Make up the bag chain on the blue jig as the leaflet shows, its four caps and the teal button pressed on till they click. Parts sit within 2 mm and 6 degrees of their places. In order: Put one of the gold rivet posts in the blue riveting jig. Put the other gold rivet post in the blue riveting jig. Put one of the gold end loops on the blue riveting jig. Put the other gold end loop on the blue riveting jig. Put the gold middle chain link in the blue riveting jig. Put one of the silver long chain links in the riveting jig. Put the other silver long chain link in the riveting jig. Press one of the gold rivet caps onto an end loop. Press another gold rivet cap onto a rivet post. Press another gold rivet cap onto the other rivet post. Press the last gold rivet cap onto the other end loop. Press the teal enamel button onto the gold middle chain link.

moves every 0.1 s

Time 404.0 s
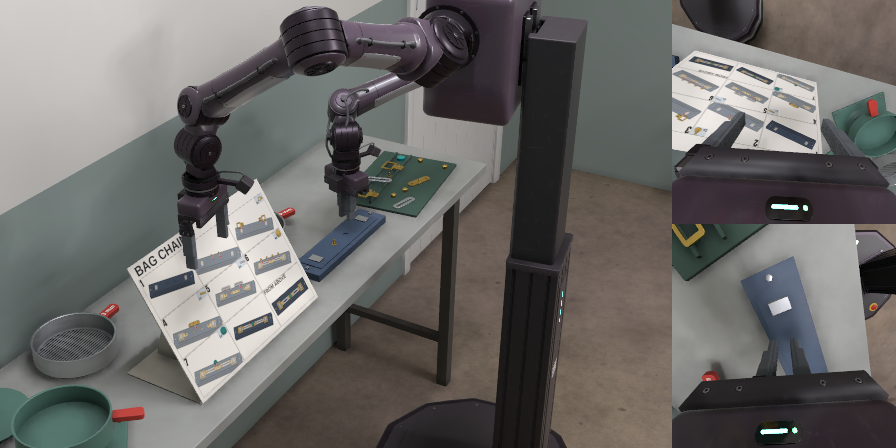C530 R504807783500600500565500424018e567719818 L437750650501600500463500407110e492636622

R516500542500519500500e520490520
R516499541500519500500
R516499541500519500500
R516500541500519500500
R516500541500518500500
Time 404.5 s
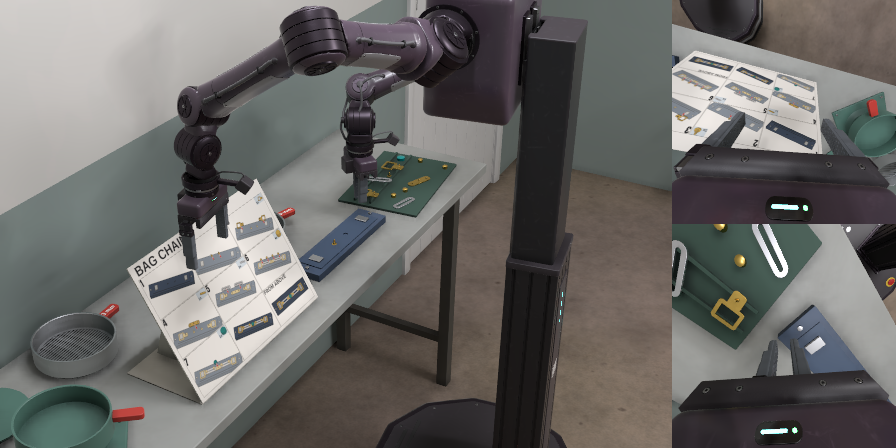C530 R513807806500600500534500406018e580714828 L437750650501600500463500407110e492636622

R516500542500518500500
R516500542500519500500
R516500541500519500500
R516499542500518501500
R516499541500518501500
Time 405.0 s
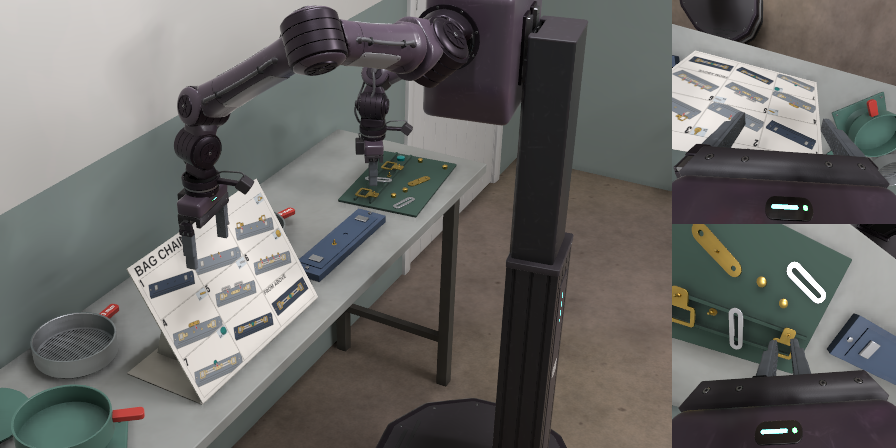C530 R521807829500600500499500400018e590708834 L437750650501600500463500407110e492636622

R516500541500519500500
R516500541500519500500
R515499538500517500500
R513499535500515500500
R511501528500513500500
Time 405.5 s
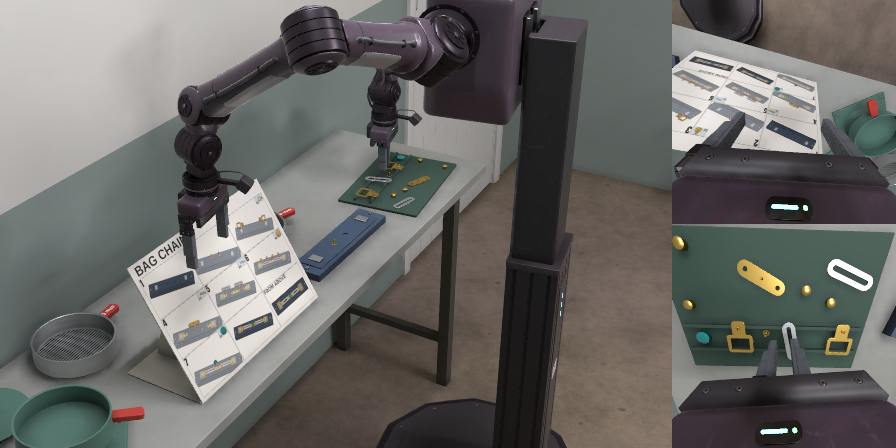C530 R529807850500600500467500406018e594703836 L437750650501600500463500407110e492636622

R509503521500510500500
R506505513500506500500
R504506508501503500500
R503506504501502500500
R502505501
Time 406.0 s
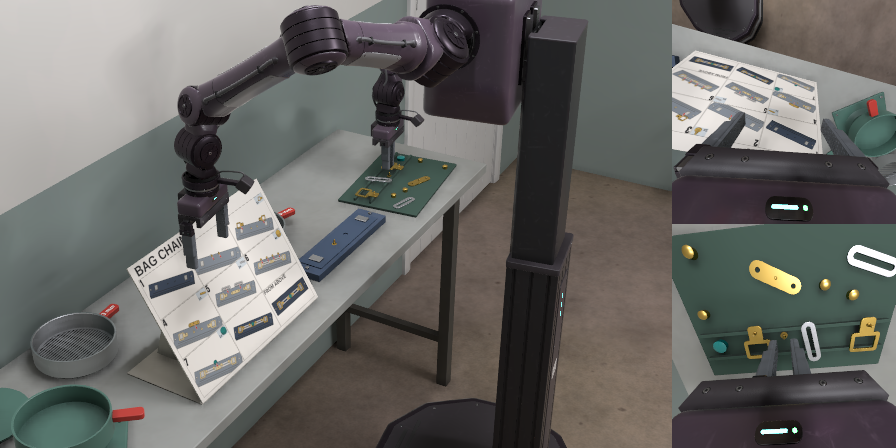C530 R531810855500600500458500409018e594704836 L437750650501600500463500407110e492636622

R501503499
hold
R501500500
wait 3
R500499499
R500499498
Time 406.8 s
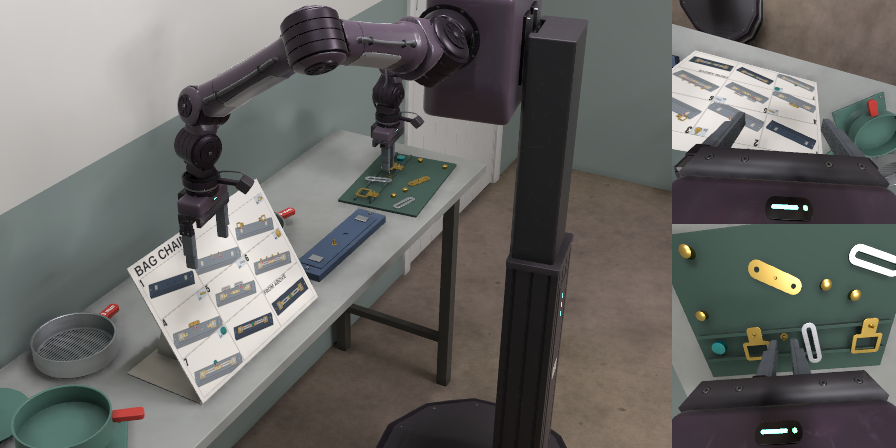C530 R531811855500600500458500409018e594704836 L437750650501600500463500407110e492636622

hold
hold
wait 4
R501503500
R501507500
R501508500
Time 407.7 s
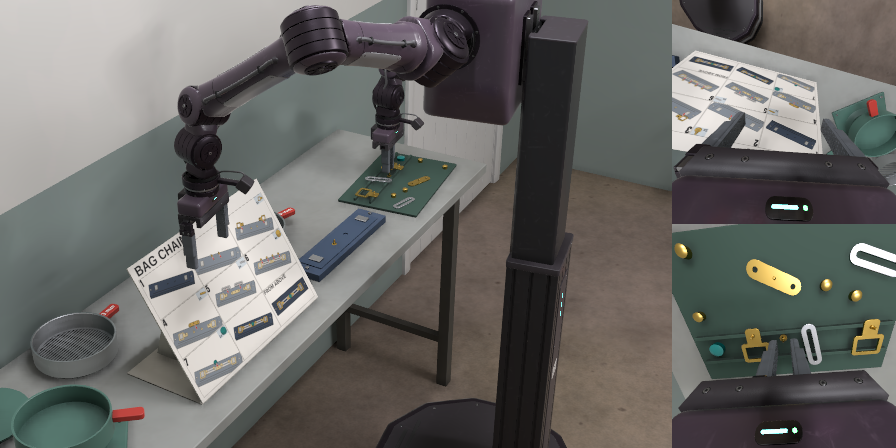C530 R531812855500600500458500409018e593705835 L437750650501600500463500407110e492636622

R501508501
R501507500
R501505499
hold
R501500500
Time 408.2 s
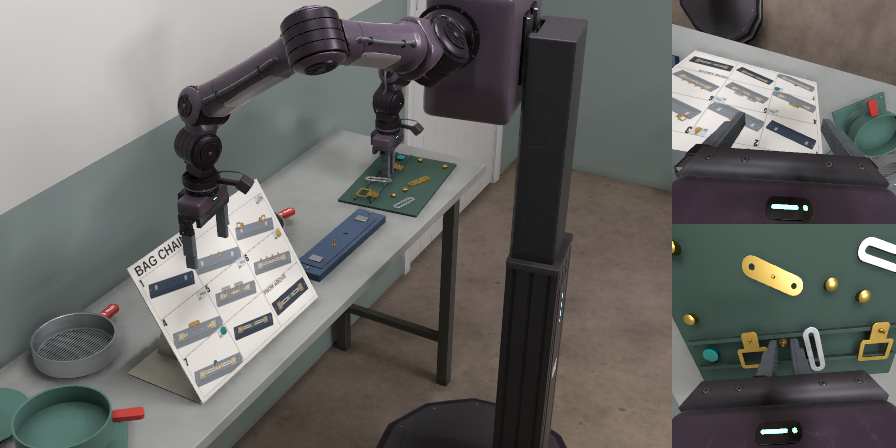C530 R531816855500600500458500409018e592707834 L437750650501600500463500407110e492636622

R501500500500500500482
hold
hold
hold
hold
hold
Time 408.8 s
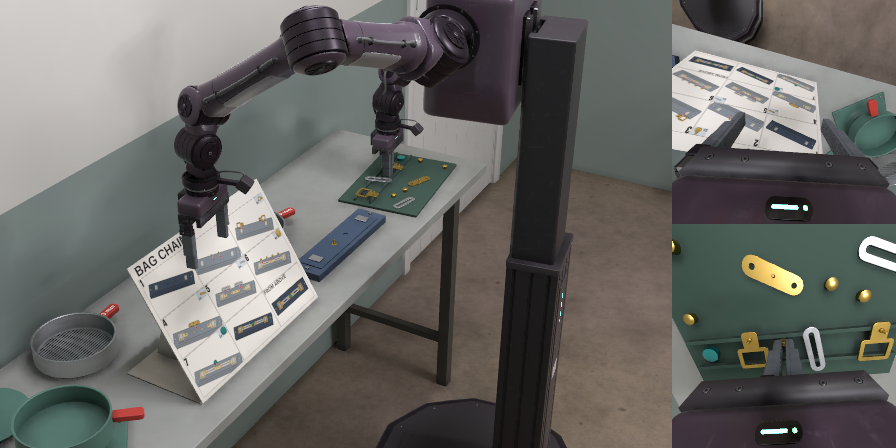C530 R531816855500600500458500409005e592707834 L437750650501600500463500407110e492636622

hold
R501499500
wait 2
R501492500
R501485499
R500481495500498500500
R498481491500495500500
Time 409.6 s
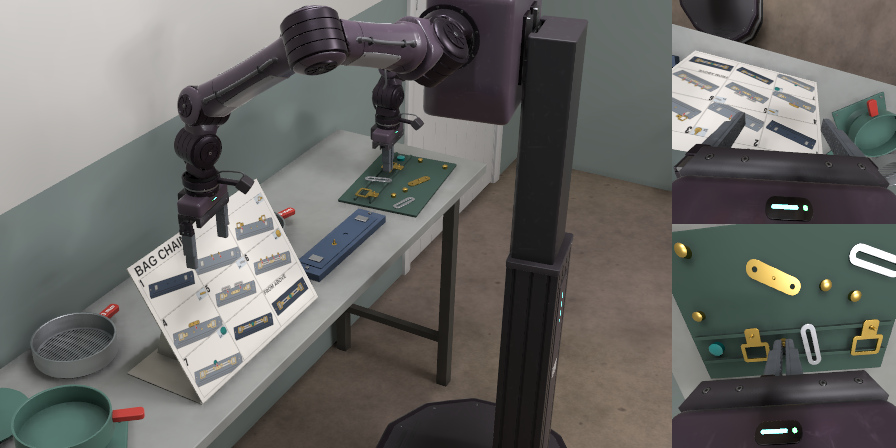C530 R531811854500600500459500409005e594704836 L437750650501600500463500407110e492636622

R495485484500492500500
R493490476499488500500
R491495468499485500500
R489498464500483500500
R488500462500482500500
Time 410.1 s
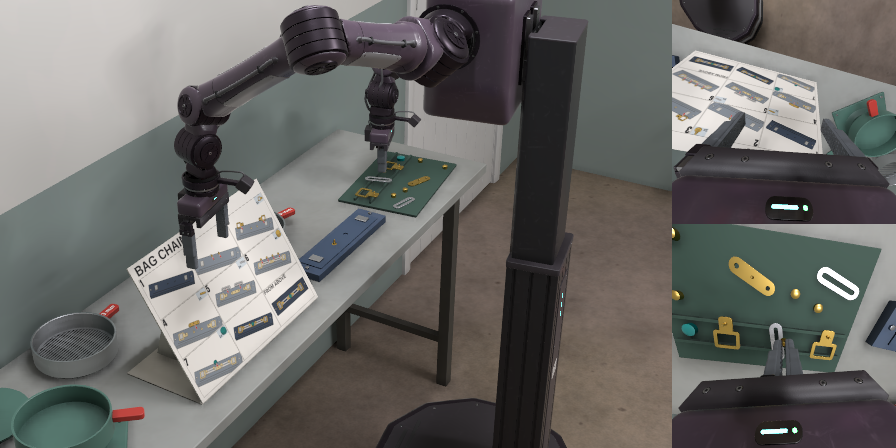C530 R526806840500600500482500402005e594704836 L437750650501600500463500407110e492636622

R488500463500481500500
R488500463500481500500
R488500462500481500500
R488499463500482500500
R488499463500482501500
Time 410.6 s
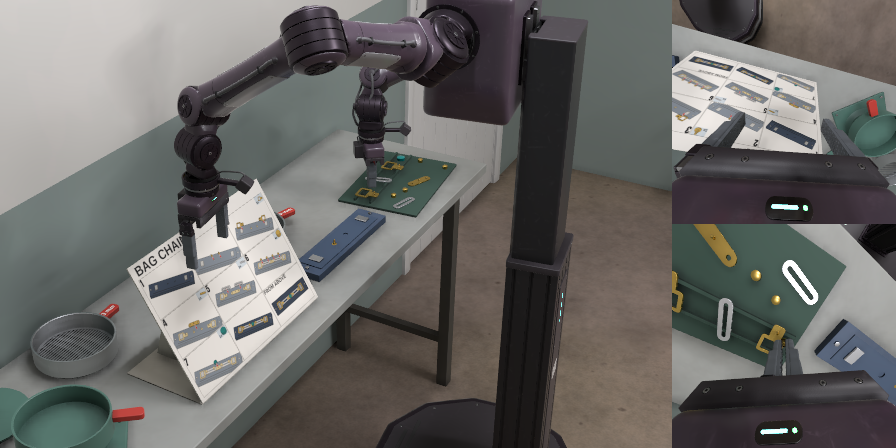C530 R519806820500600500518500402005e588709832 L437750650501600500463500407110e492636622

R489500463500481500500
R489500463500481500500
R489500463499482500500
R489500463499482500500
R489501463500482500500e477507488
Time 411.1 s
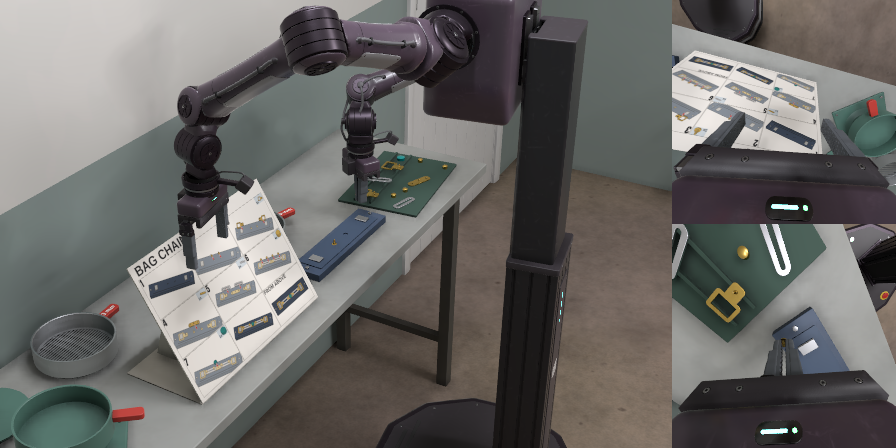C530 R511806799500600500552499414005e579715827 L437750650501600500463500407110e492636622

R489500464500482500500
R488500464500481500500
R489500464500482500500
R490500467500484501500
R491500472500486501500
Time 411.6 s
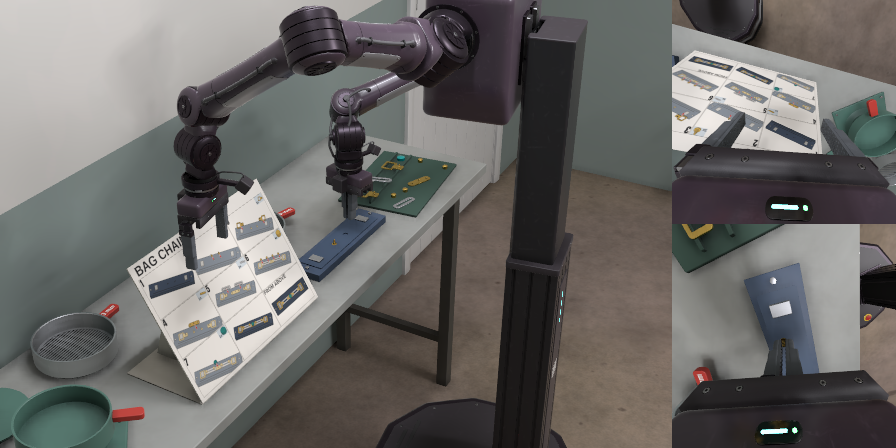C530 R504807779500600500578500437005e567718819 L437750650501600500463500407110e492636622

R494502479500489500500
R496504485500492500500
R498507491500495500500
R500508495
R501507498499499501500
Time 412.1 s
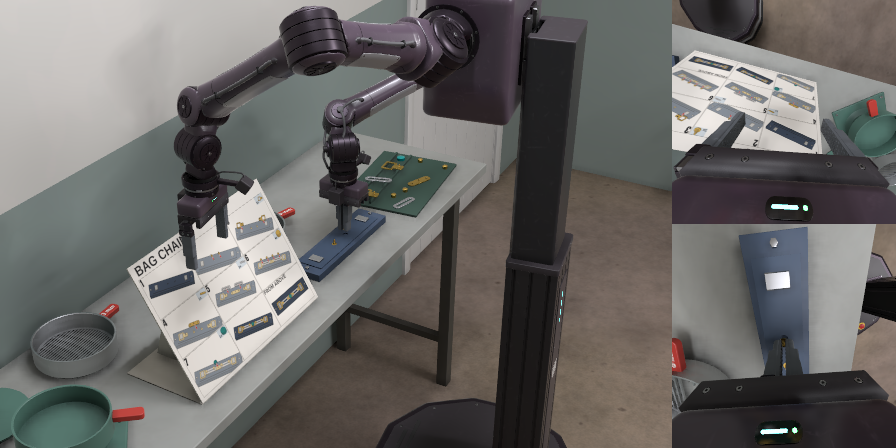C530 R501810772500600500586500448005e561720814 L437750650501600500463500407110e492636622

R501505500
R501502501500500500500
hold
R501499500
hold
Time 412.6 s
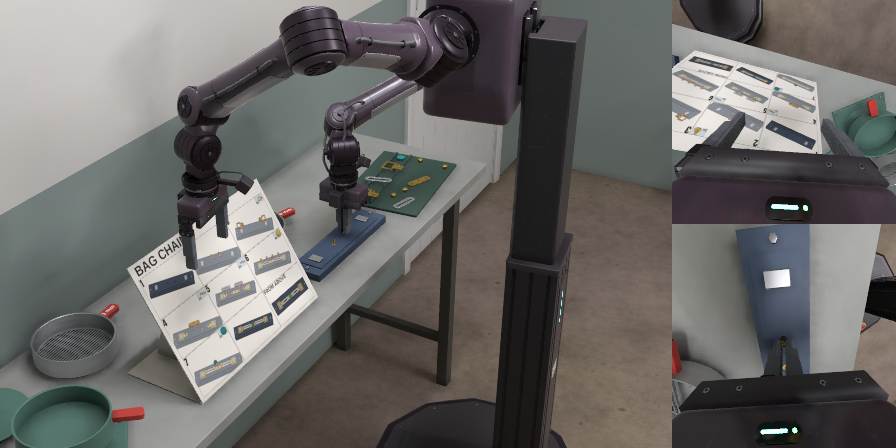C530 R501811771500600500586500449005e561720814 L437750650501600500463500407110e492636622

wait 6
R502500501
hold
hold
hold
R501500501
R500501501
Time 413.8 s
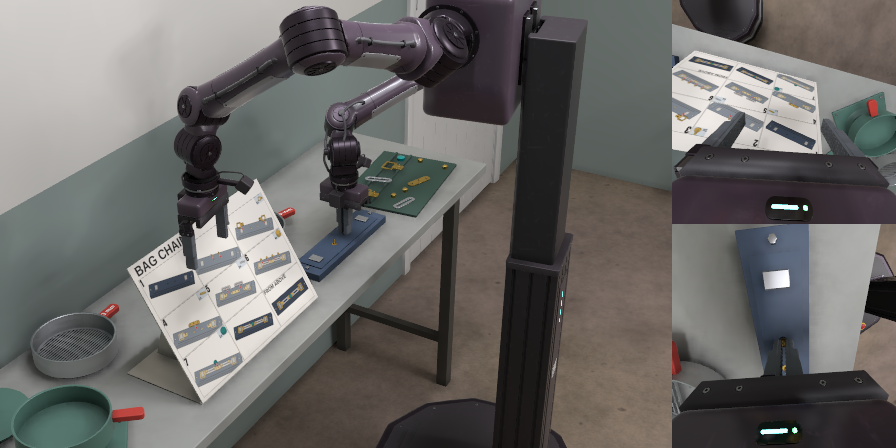C530 R502811771500600500586500449005e562720814 L437750650501600500463500407110e492636622

R500502501
R501502501
R502502500
R502502500
R501502501
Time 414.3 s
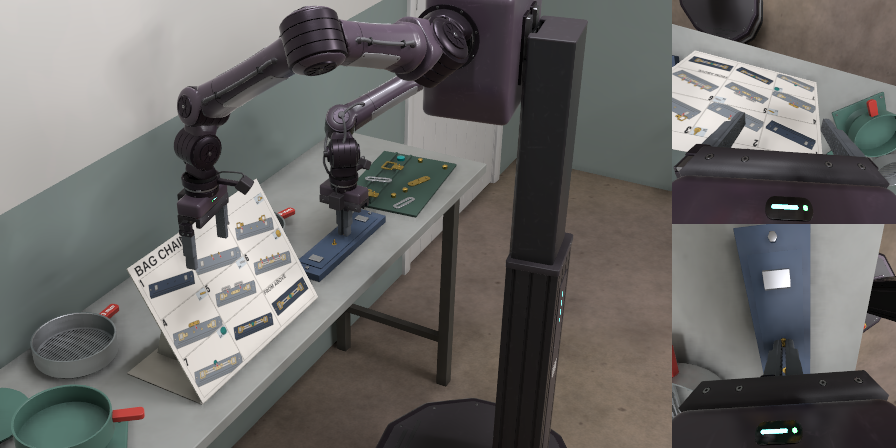C530 R501813771500600500586500449005e561720814 L437750650501600500463500407110e492636622

R501501501
hold
R501500501
hold
hold
hold
R501500501500500500510
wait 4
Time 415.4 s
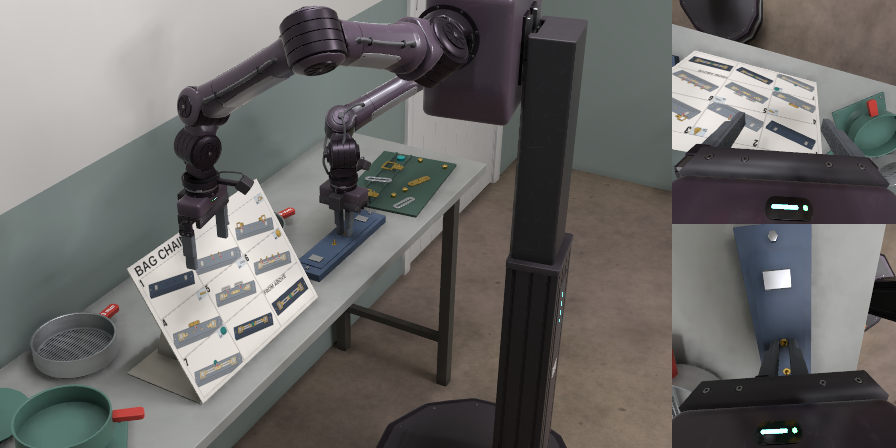C530 R501813772500600500586500449015e561720813 L437750650501600500463500407110e492636622

R501500500
R501497500
R501493500
R502489504
R504487509
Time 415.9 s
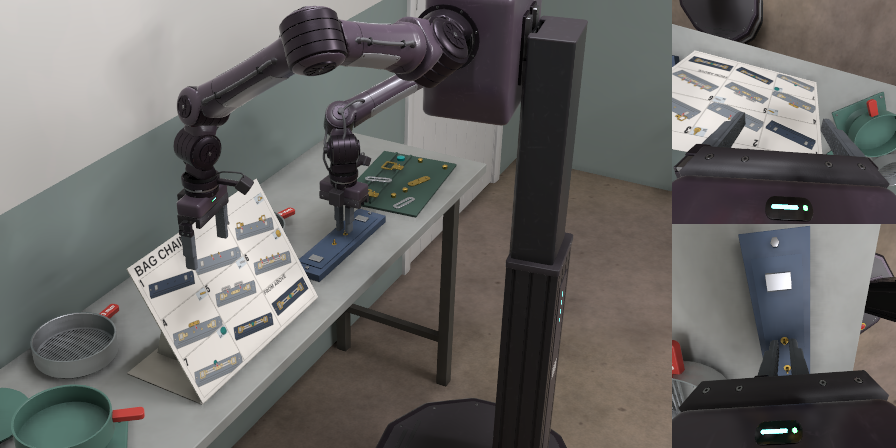C530 R502810773500600500586500449015e562720814 L437750650501600500463500407110e492636622

R508488518500499500540
R511491528500499500540
R515494539500499500540
R518498546500498500540
R519500551500498500540
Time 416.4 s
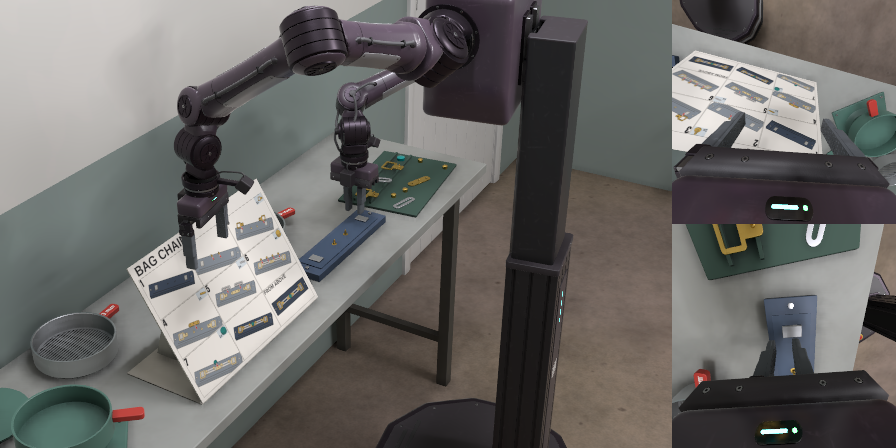C530 R509807792500600500587500451030e571714825 L437750650501600500463500407110e492636622

R518499552500498500540
R518499552500498500533
R519500552
R519500552500498500500
R519500552
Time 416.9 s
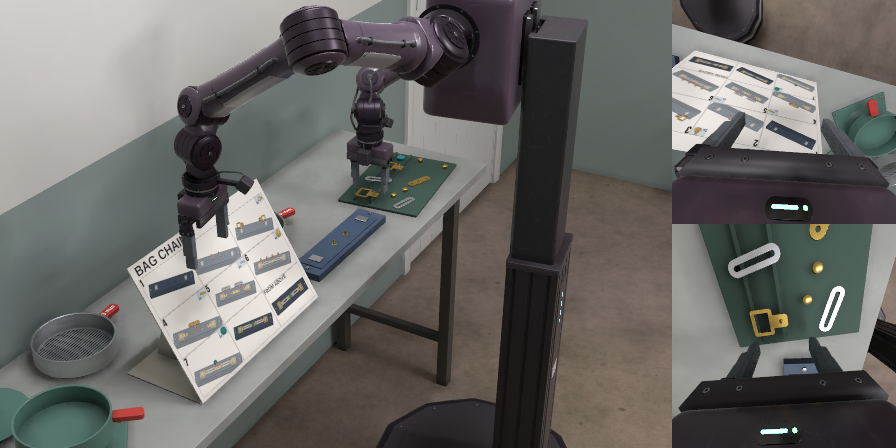C530 R519807821500600500589500454070e583704836 L437750650501600500463500407110e492636622

R519499552500499500500
R519499552500498500500
R519500552500498501500
R519500551500498500500
R518499548
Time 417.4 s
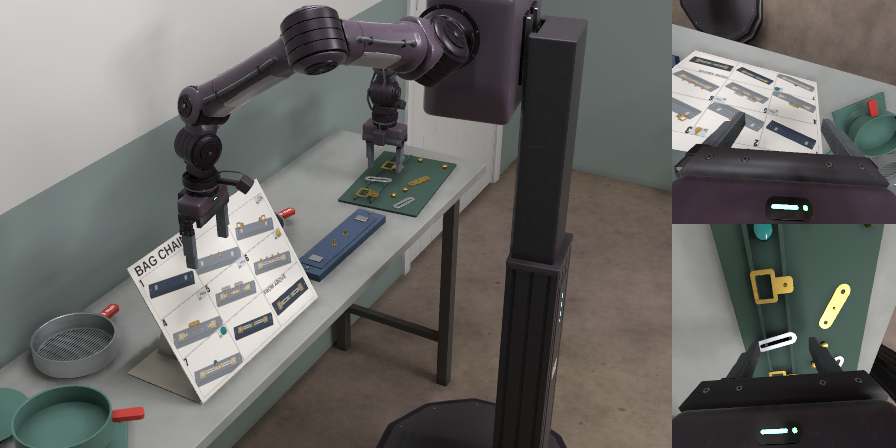C530 R530807849500600500590500457070e591695842 L437750650501600500463500407110e492636622

R516499543500499500500
R513500535
R509502526500499501500
R507505517
R505507510
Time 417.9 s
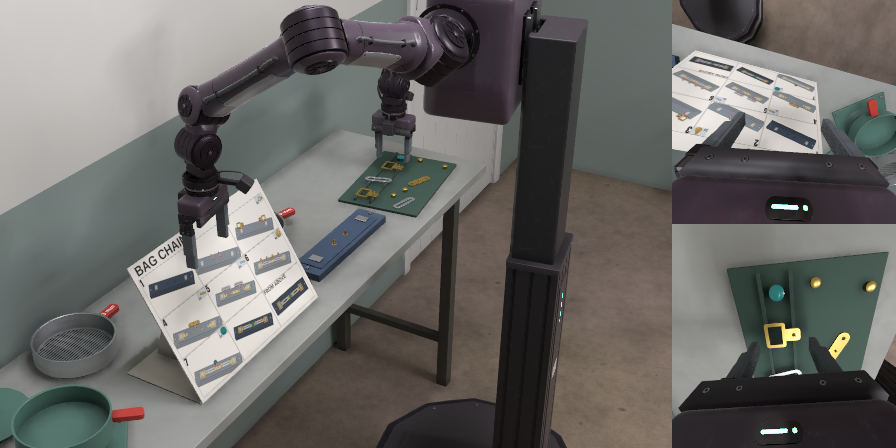C530 R535809865500600499591500458070e591694843 L437750650501600500463500407110e492636622

R503506505
R501505502
hold
R501501499
hold
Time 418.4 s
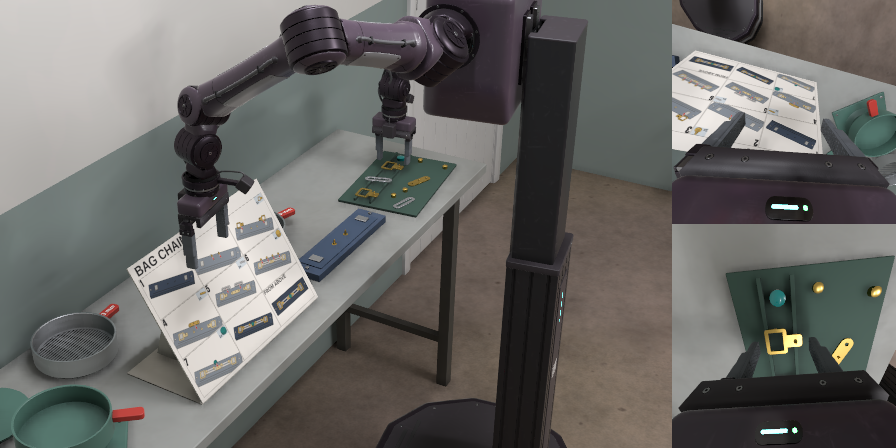C530 R536811866500600500591500458070e590695842 L437750650501600500463500407110e492636622

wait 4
R500499499
R500499498
hold
hold
R501499500
hold
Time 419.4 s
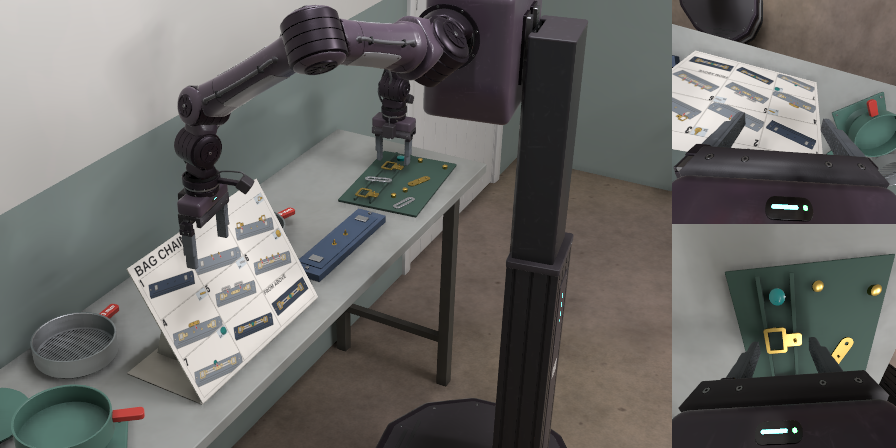C530 R535811865500600500591500458070e590695842 L437750650501600500463500407110e492636622

R501502500
R501505499
R501506499
R501507499
R501506499500499500500
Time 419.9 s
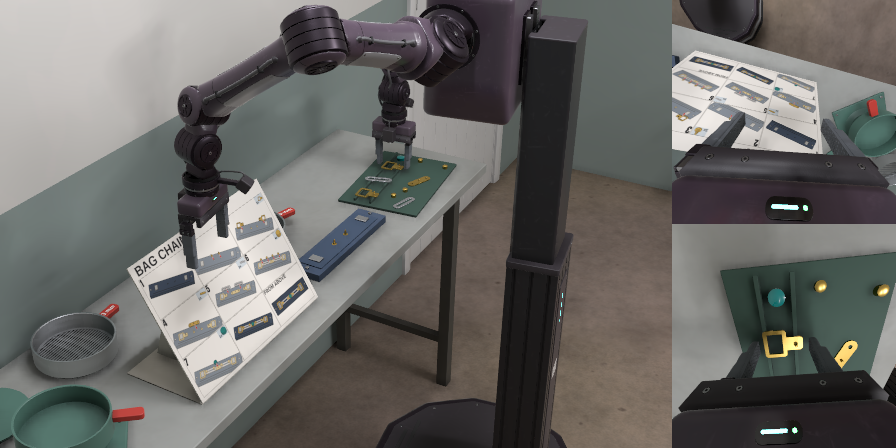C530 R535814865500600500591500459070e588697841 L437750650501600500463500407110e492636622

R501503500
R501501500
hold
hold
R500499499500500500460
R500499499500500500460
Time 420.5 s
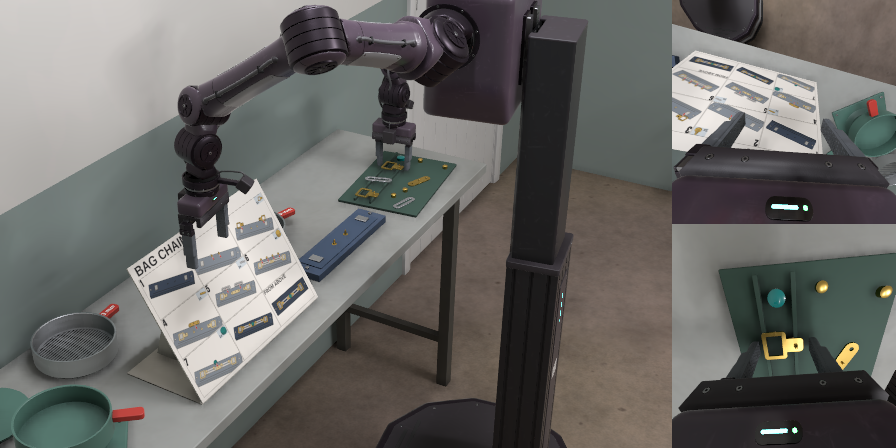C530 R536815865500600500591500459070e588698841 L437750650501600500463500407110e492636622

R501499500500500500460
hold
hold
R501499499500500500460
R501499499500500500490
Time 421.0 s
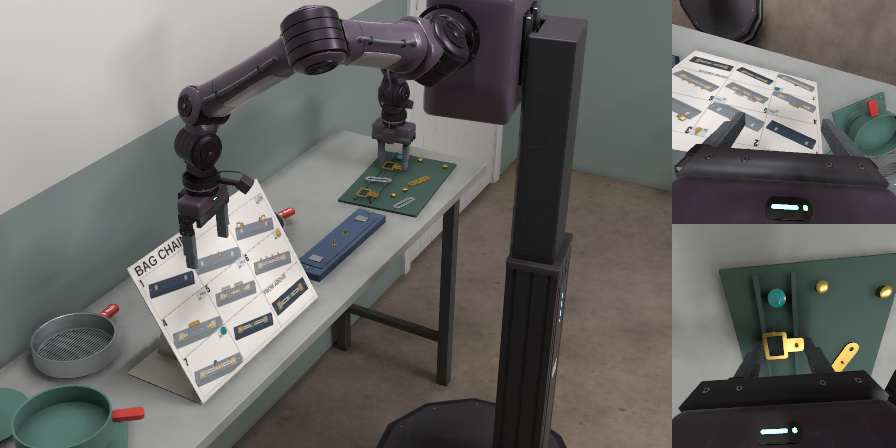C530 R536815866500600500591500459057e588698841 L437750650501600500463500407110e492636622

R501499499500500500490
R501499500500500500490
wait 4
R501494499
R501488498501501500500
R500484496501502500500
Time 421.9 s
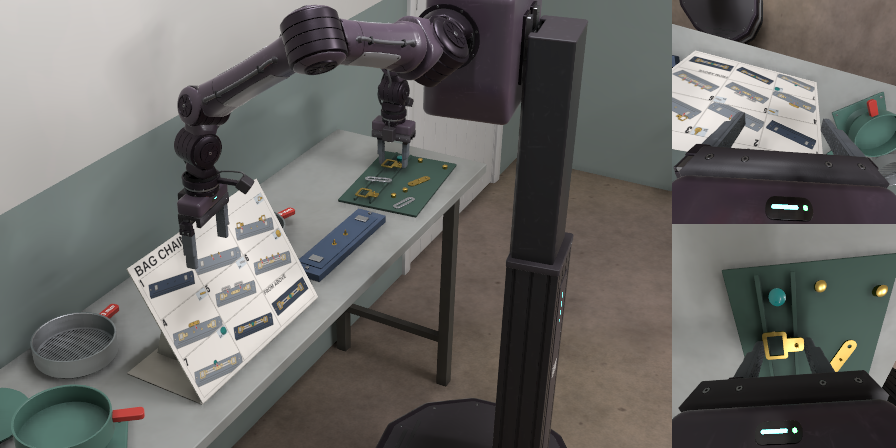C530 R535813865500600500591500459057e589696841 L437750650501600500463500407110e492636622

R499483493500504500500
R497486487499508500500
R495491481500512500500
R494495476500515500500
R493498472500516500500
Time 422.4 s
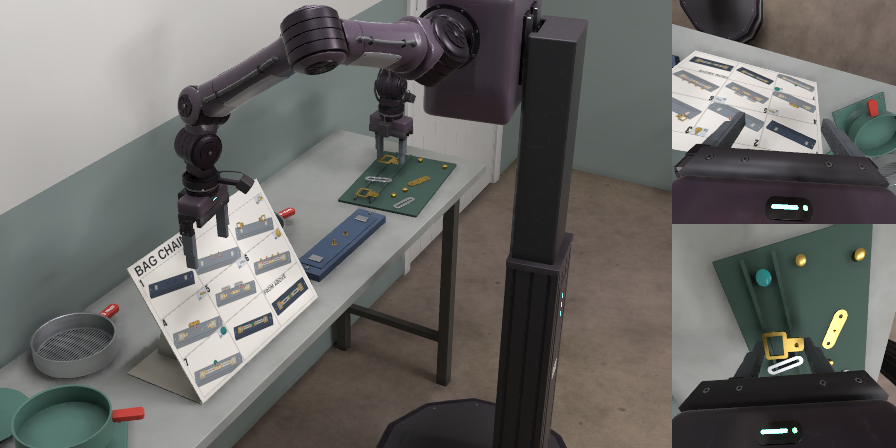C530 R533806857500600500582500443057e593694842 L437750650501600500463500407110e492636622

R493500471500517500500e497505498
R493500471500518500500
R492499471500518500500
R492499470499518500500
R492499471500517500500
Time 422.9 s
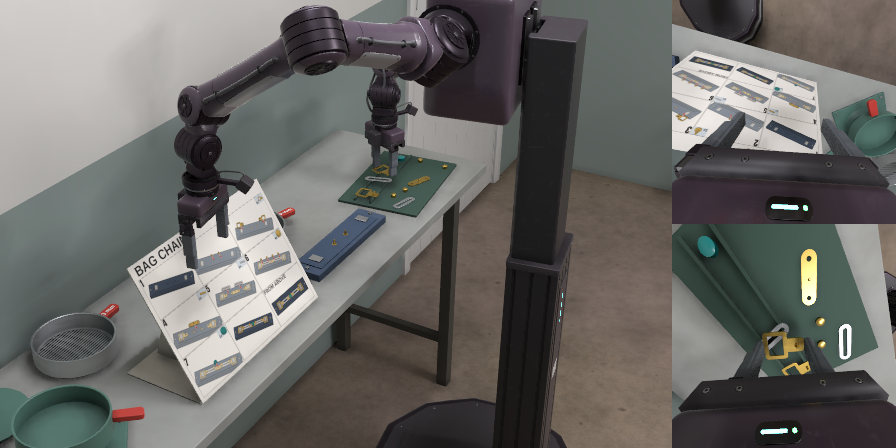C530 R528806841500600500558500419057e592698840 L437750650501600500463500407110e492636622

R493500471500517500500
R493500470500518500500
R492499471500518501500
R492499471500518500500
R493500470500518500500
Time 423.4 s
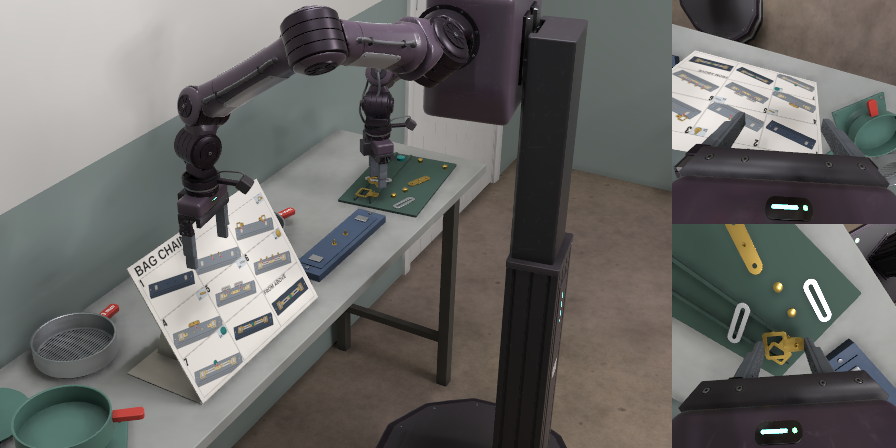C530 R523806825500600500527500404057e590704836 L437750650501600500463500407110e492636622

R493500471500517500500
R493500472500517500500
R492499471500518500500
R493499471500518500500
R493500471500518500500
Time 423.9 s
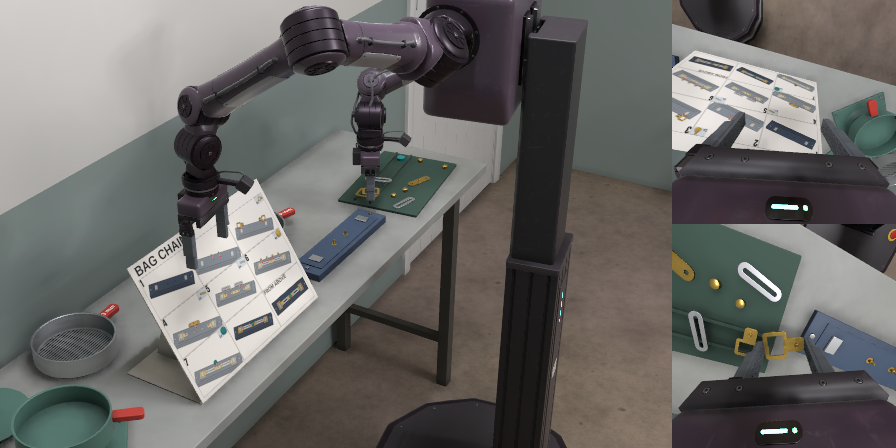C530 R518806810500600500497500400057e586712830 L437750650501600500463500407110e492636622

R493500471500518500500
R492499471500517501500
R493499472500517501500
R494500475499516500500
R495500478499514500500
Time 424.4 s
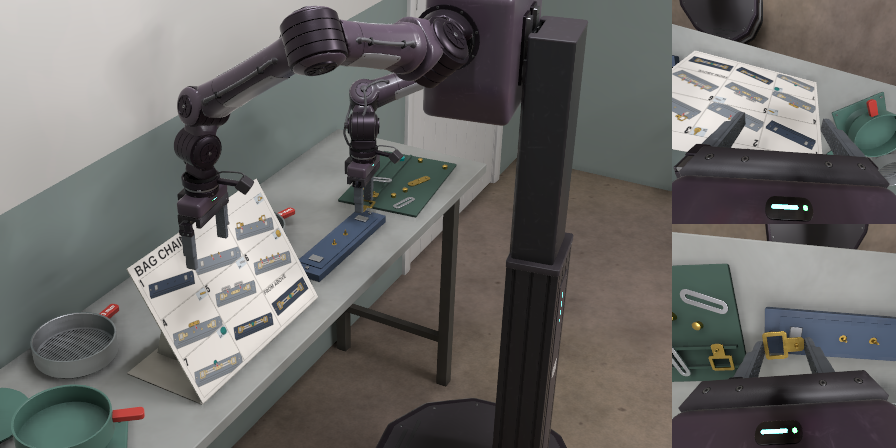C530 R513806793500600500461500408057e582719822 L437750650501600500463500407110e492636622

R496502483500510500500
R498505489500507500500
R499507493500505500500
R500508496500503500500
R500506498
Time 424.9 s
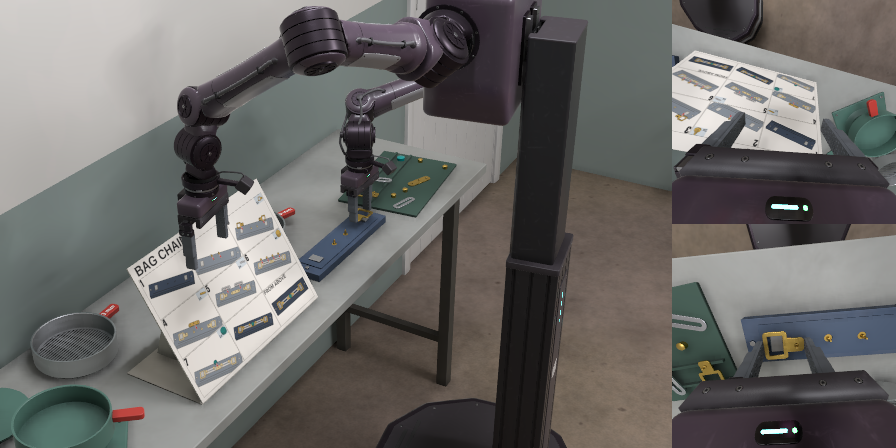C530 R511809787501600500449500414057e580723817 L437750650501600500463500407110e492636622

R501504500500500501500
R501502501
hold
hold
hold
hold
R501500501
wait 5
R502500501
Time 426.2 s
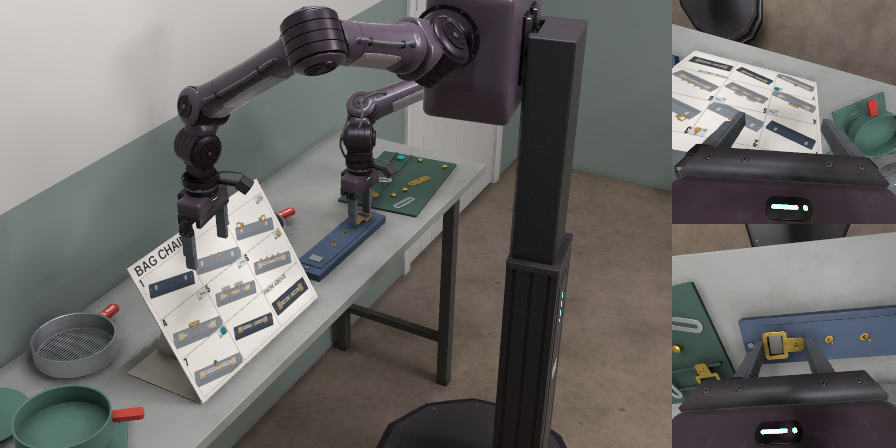C530 R511811787500600500449500414057e580723817 L437750650501600500463500407110e492636622

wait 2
R501499500
hold
R500499501
hold
R500501501
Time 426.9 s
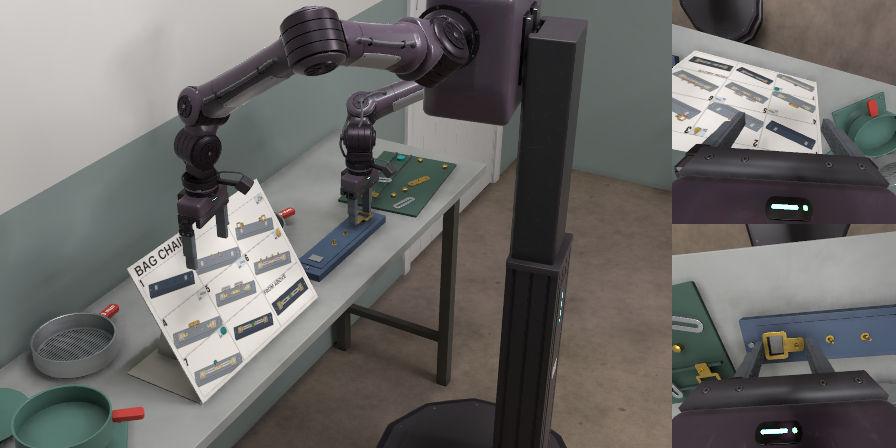C530 R511811787500600500449500414057e580723817 L437750650501600500463500407110e492636622

R500502501
R501502501
R501503501
R502504501
R501503500
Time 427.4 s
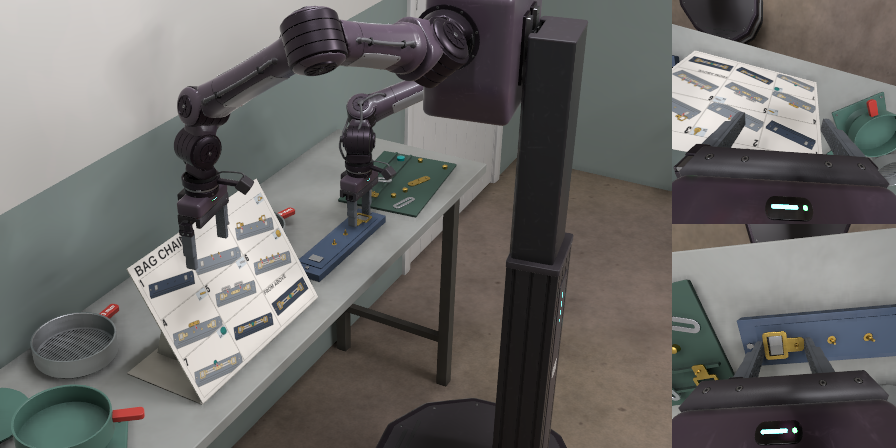C530 R511812788500600500449500414057e580723817 L437750650501600500463500407110e492636622

R502502501
R501501501
R501501501
hold
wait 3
R502501501500501500510
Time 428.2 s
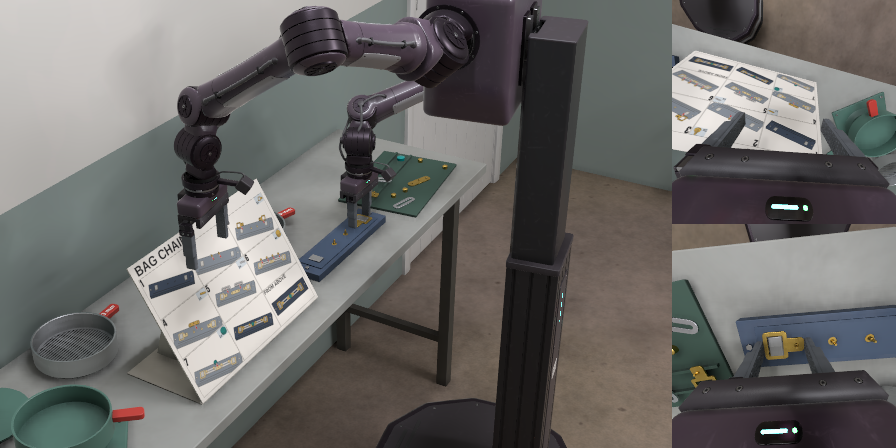C530 R511813788500600500449500414057e580723817 L437750650501600500463500407110e492636622

R502501501500501500508
hold
hold
hold
R501500500
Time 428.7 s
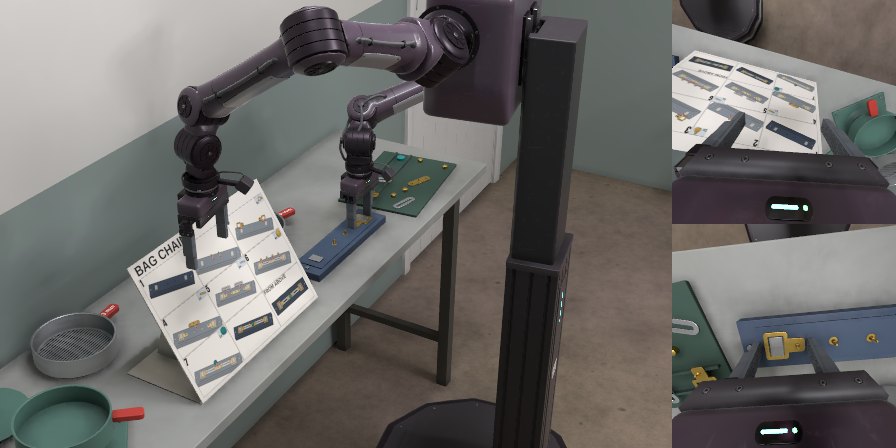C530 R511813788500600500448500414065e580723817 L437750650501600500463500407110e492636622

R501497500
R501493500
R501489503e497497504
R502487507500499500500
R502488515500498500491
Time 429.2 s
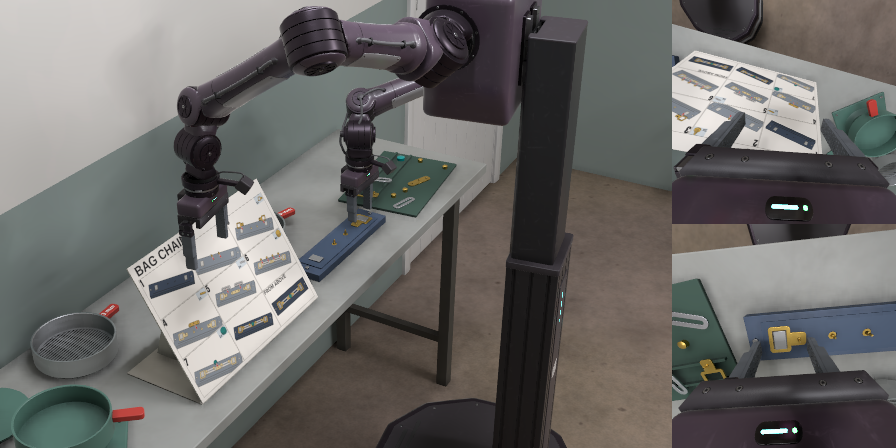C530 R511809790500600500449500414065e580722818 L437750650501600500463500407110e492636622

R502491524500498500500
R503494532500498500500
R504497538500497500500
R504499542500497500500
R504500543500497500500
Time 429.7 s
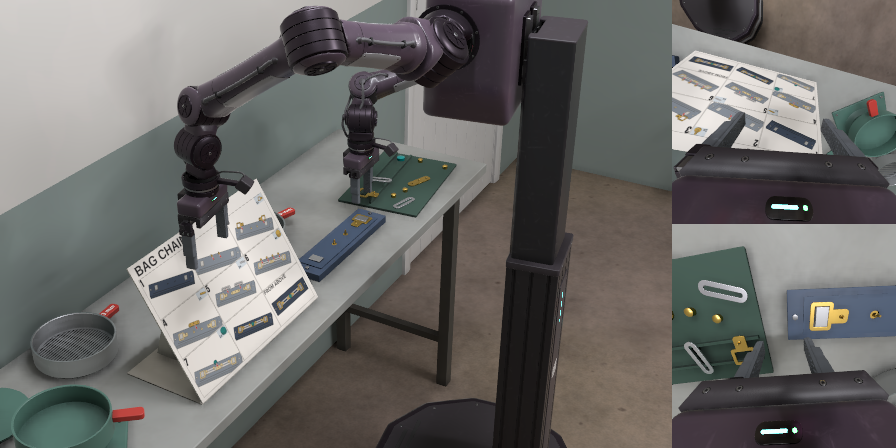C530 R513807809500600500454500411056e583716825 L437750650501600500463500407110e492636622

R504500541500497500500
R504499536500497500500
R503500529500498500500
R502503522500498500500
R502505515
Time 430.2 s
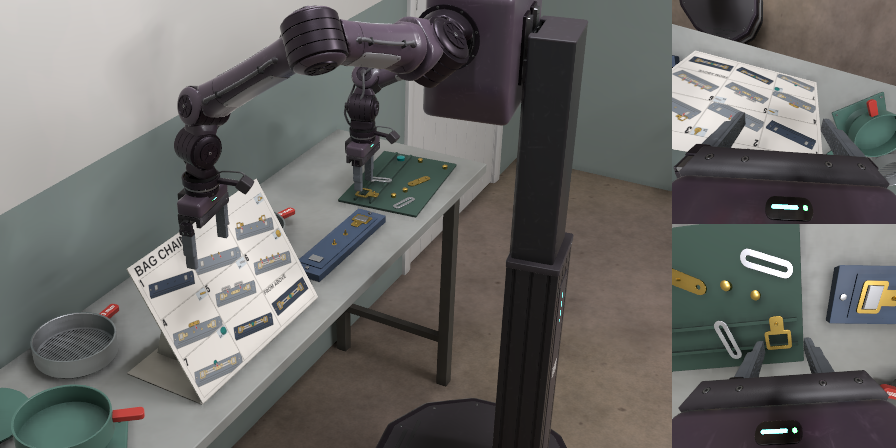C530 R514808826501600500458500409056e584712830 L437750650501600500463500407110e492636622

R502507509
R502507504
R501505501
R501503500
hold
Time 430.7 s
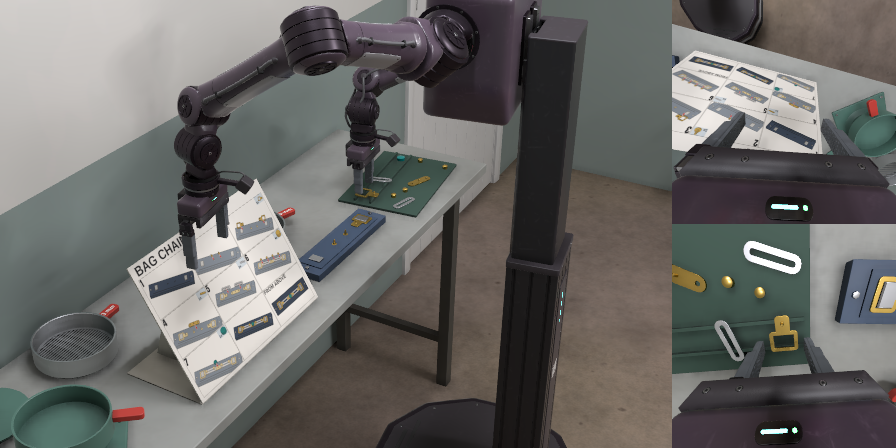C530 R514811828501600500458500409056e584712830 L437750650501600500463500407110e492636622

hold
hold
R501502500
R501505500
R501507500
R501507500
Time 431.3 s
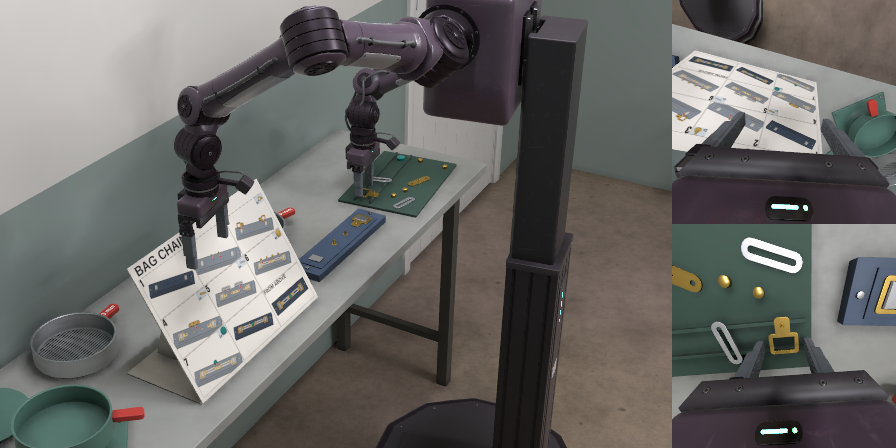C530 R514813828501600500458500409056e583713829 L437750650501600500463500407110e492636622

R501506500
R501504500
hold
R501500500
R501500500500499501460
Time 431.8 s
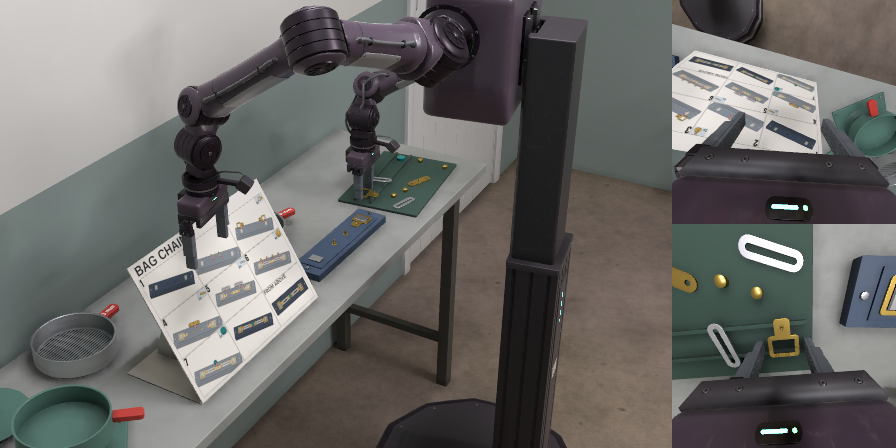C530 R514815828501600500458500409056e583713829 L437750650501600500463500407110e492636622

R501499500500499501460
R501499500500500500460
R501500500500501500460
R501500500500500500490
R501500500500500500490
R501500500500500500490
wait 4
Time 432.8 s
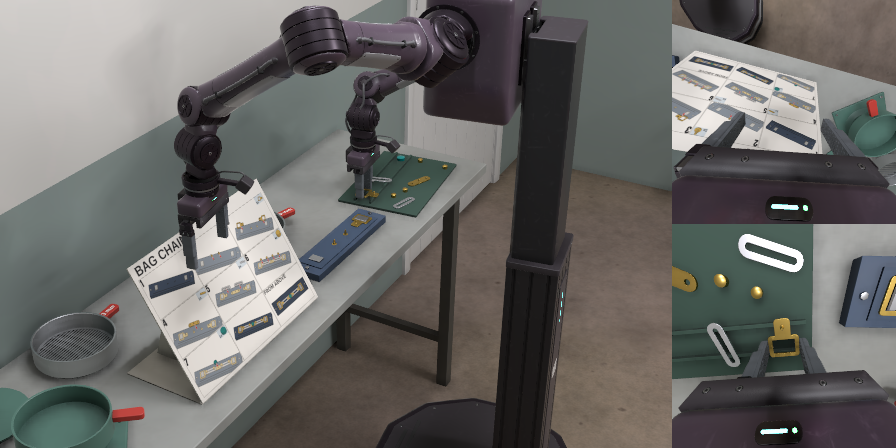C530 R514815827500600500459500409043e583713829 L437750650501600500463500407110e492636622

R501494500
R501488500
R500484497500498500500
R498484491500495500500
R495487484500492500500
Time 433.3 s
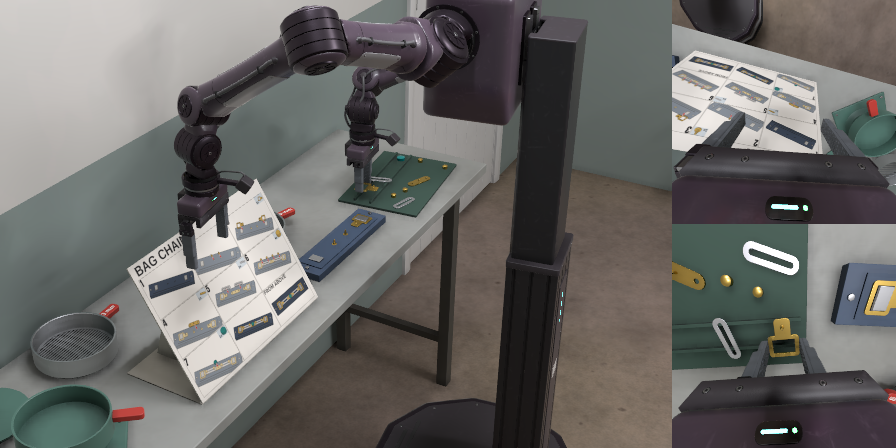C530 R514809826500600500462500408043e584712830 L437750650501600500463500407110e492636622

R493491476500489500500
R491495469500485500500
R489498464500482500500
R489499463500481500500
R488499463500482500500
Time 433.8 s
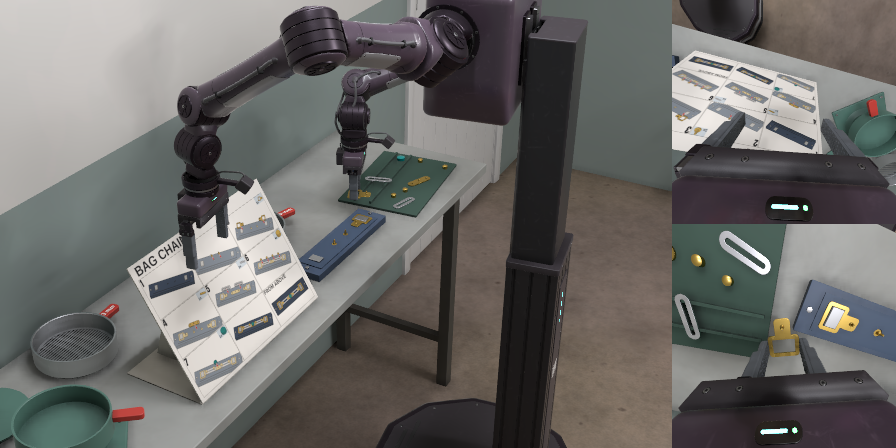C530 R508806809500600500490500400043e578715827 L437750650501600500463500407110e492636622

R489500463500482500500
R489499463500482500500
R489499463499482500500e477504488
R489499464499482500500
R489500464500481500500
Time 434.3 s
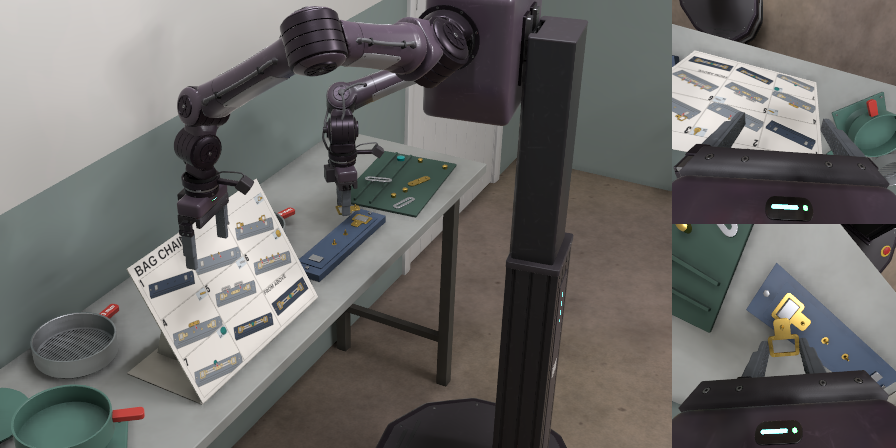C530 R500806788500600500525500403043e567718820 L437750650501600500463500407110e492636622

R489500463500481500500
R489499463500482501500
R489499464500482501500
R489499464500482500500
R489499463500482500500
